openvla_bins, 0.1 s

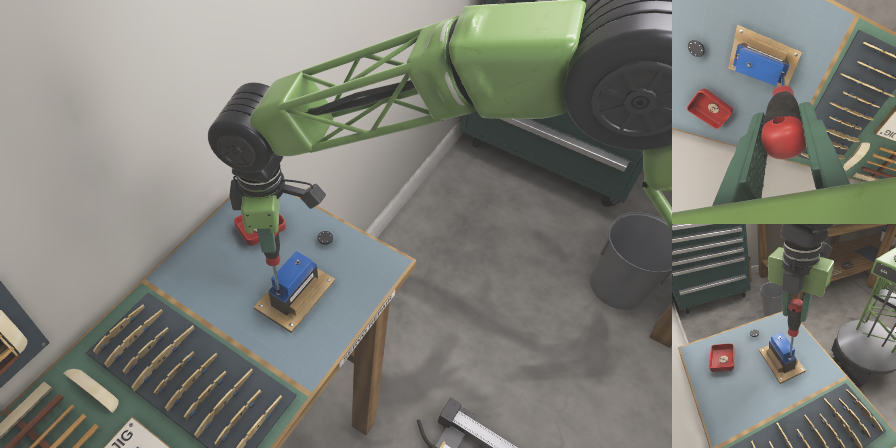R -106 26 997, 2 62 78, 1 78 -62, 31. Base. Camera 1886, -1 -62 -79

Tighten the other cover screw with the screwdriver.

128 128 128 128 132 132 3 128 128 128
